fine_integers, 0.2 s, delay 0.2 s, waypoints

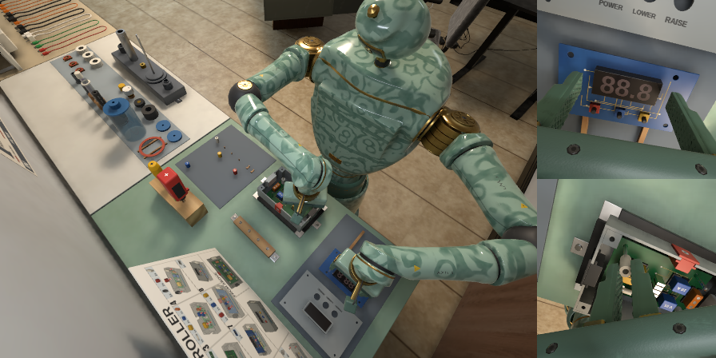R 465 64 948, 0 -1 -100, 61 -79 0, 11. L 514 284 905, 0 1 -100, 0 -100 -1, 86. Base. Camera 739 198 1616, -36 -35 -86, -70 72 0
46488,6441,94805,29685,10083,-92,1070,51369,28414,90508,-31364,20,-32,8592,0,0,0

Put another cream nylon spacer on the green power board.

46488,6441,94005,29719,10091,-17,0,51396,28364,90536,-31415,-13,2,8592,22,16,-9
